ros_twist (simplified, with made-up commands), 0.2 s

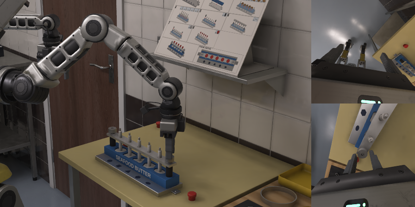R 159 -662 128, 0 0 -100, 97 26 0, 37. L 401 -48 248, 0 0 -100, 0 -100 0, 110. Base. Camera -1106 -1205 757, 86 40 -32, 43 -90 0

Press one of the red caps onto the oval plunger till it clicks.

right_twist: {linear: {x: -0.015, y: -0.071, z: 0.054}, angular: {x: 0.01, y: 0.06, z: 0.46}}
right_gripper: {position: 0.040}
left_twist: {linear: {x: 0.000, y: 0.000, z: 0.000}, angular: {x: 0.00, y: 0.00, z: 0.00}}
left_gripper: {position: 0.110}
cmd_vel: {linear: {x: 0.000, y: 0.000}, angular: {z: 0.00}}
